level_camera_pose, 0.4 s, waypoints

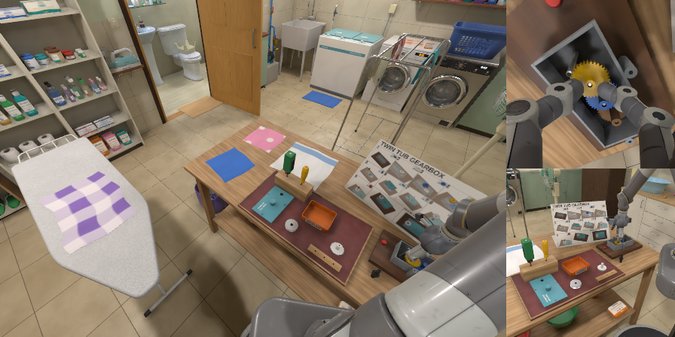R 621 791 311, 0 100 0, 97 0 24, 15, tips 0 -20 176, 30 125 157, 0 18 178, -30 123 159. Base. Camera 1680, 0 71 70, 100 0 0
R655698328500600500597500524015t500500500i500500500m500500500r500500500 B500500500

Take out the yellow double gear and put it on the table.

R655701328499600499597501525000t500502500m500498500r500502498 B500500499
